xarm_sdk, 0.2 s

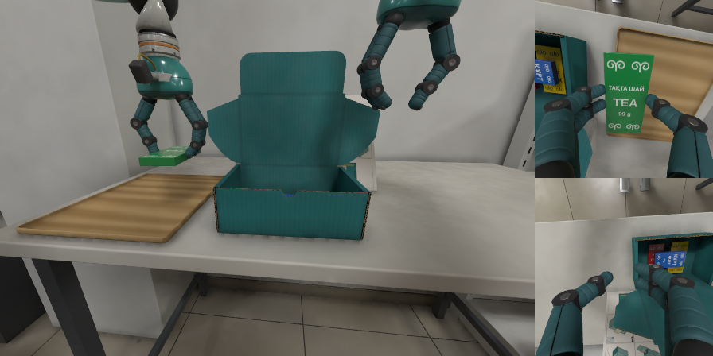R 513 -150 215, 0 1 -100, 1 100 1, 30, tips 0 -24 146, 12 23 146, -12 23 147. L 548 216 132, 0 0 -100, -8 100 0, 53, tips 0 38 145, 12 -32 146, -12 -32 146. Base. Head 5 18. Camera 196 9 192, 95 9 -30, 9 -100 0
right.set_servo_cartesian([512.7, -149.6, 215.4, 179.5, -0.1, 179.2])
right.set_gripper_position(199)
right.move_thumb(0.0, -23.9, 145.5)
right.move_index(11.5, 22.6, 146.4)
right.move_middle(-11.5, 23.0, 146.7)
left.set_servo_cartesian([548.3, 216.4, 132.4, 179.8, 0.2, -175.1])
left.set_gripper_position(357)
left.move_thumb(0.0, 38.1, 145.3)
left.move_index(11.5, -32.0, 146.2)
left.move_middle(-11.5, -32.0, 146.1)
base.move(0.0, 0.0, 0.0)
head.move(5.2, 17.7)

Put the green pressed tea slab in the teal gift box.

right.set_servo_cartesian([512.5, -150.0, 215.3, 179.4, -0.1, 179.2])
right.move_thumb(0.0, -23.6, 145.2)
right.move_index(11.5, 23.2, 146.3)
right.move_middle(-11.5, 23.8, 146.7)
left.set_servo_cartesian([551.1, 152.4, 135.4, 179.8, 0.2, -179.6])
left.set_gripper_position(258)
left.move_thumb(0.0, 24.3, 143.3)
left.move_index(11.5, -21.2, 144.2)
left.move_middle(-11.5, -21.2, 144.1)
